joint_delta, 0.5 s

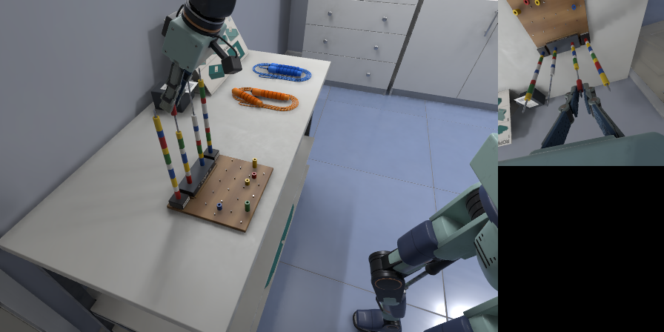R joints -14 41 -38 88 43 33 -27, 702 -138 1061, 48 -11 -87, 24 97 1, 12. Torso joints 420. Camera 482 362 1379, 9 -71 -70, -99 -11 -1

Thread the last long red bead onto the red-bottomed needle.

R529527548520531443463511
